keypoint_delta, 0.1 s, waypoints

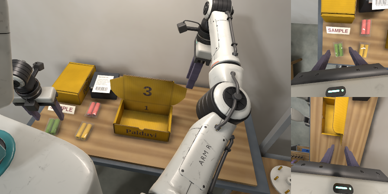R 181 485 575, -10 99 1, 17 1 98, 44. L -342 626 506, -1 98 21, 100 0 3, 78. Base. Camera 1517, 3 71 71, 100 -4 0

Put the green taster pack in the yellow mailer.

R500500499500500502500500502 L499511501499500498499500500 B500500500
